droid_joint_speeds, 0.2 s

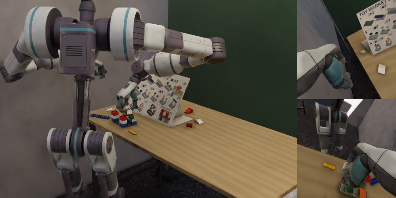R joints 86 53 -104 125 98 -61 -64, 342 -119 98, -8 -11 -99, -65 76 -3, 13, tips 25 35 133, 26 81 135, 9 56 79. L joints 58 44 -45 101 64 -66 3, 704 163 173, -10 -7 -99, -77 63 3, 24, tips 24 -27 133, 25 -88 135, 9 -55 92. Torso joints 524. Base. Camera -1552 -537 826, 94 15 -32, 16 -99 0

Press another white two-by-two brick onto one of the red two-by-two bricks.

[-0.02, -0.34, 0.02, -0.23, 0.07, -0.02, -0.06, 1.00, 0.000, 0.000, 0.000, 0.000, 0.000, 0.000, 0.000, 0.000, 0.000, 0.00, 0.00, 0.00, 0.01, -0.01, 0.00, 0.01, 0.80, 0.000, 0.000, 0.000, 0.000, 0.000, 0.000, 0.000, 0.000, 0.000, 0.002, 0.000, 0.000, 0.00]
